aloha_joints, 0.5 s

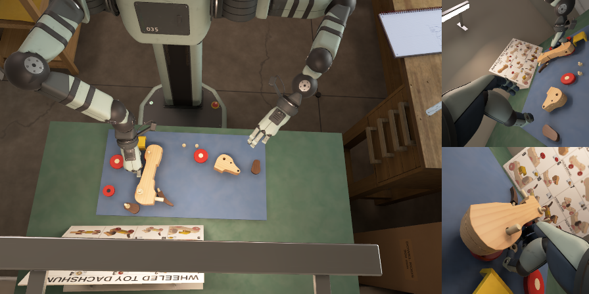R joints 103 19 43 113 39 40 -13, 473 -95 3, 0 -1 -100, 99 13 0, 8, tips 15 24 90, 15 52 91, 5 37 55, -9 35 49. L joints 110 99 72 129 37 -8 -97, 419 287 184, 25 -23 -94, -72 60 -34, 52, tips 13 -7 105, 20 -71 106, 5 -71 105, -8 -34 55. Torso joints 792. Base. Camera 755 123 1065, -32 6 -95, -1 100 6
[1.918, 1.734, 1.248, 2.243, 0.645, -0.143, -1.686, 0.64, 0.013, -0.007, 0.105, 0.020, -0.071, 0.106, 0.005, -0.071, 0.105, -0.008, -0.034, 0.055, 1.790, 0.329, 0.758, 1.969, 0.676, 0.706, -0.231, 0.09, 0.015, 0.024, 0.090, 0.015, 0.052, 0.091, 0.005, 0.037, 0.055, -0.009, 0.035, 0.049, 0.792, 0.000, 0.000, 0.000]

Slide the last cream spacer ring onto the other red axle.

[1.918, 1.735, 1.249, 2.245, 0.646, -0.143, -1.686, 0.65, 0.013, -0.007, 0.105, 0.020, -0.072, 0.105, 0.006, -0.072, 0.105, -0.008, -0.034, 0.055, 1.840, 0.345, 0.770, 2.010, 0.705, 0.682, -0.213, 0.00, 0.015, 0.028, 0.089, 0.016, 0.048, 0.090, 0.005, 0.037, 0.055, -0.009, 0.035, 0.049, 0.792, 0.000, 0.000, 0.000]
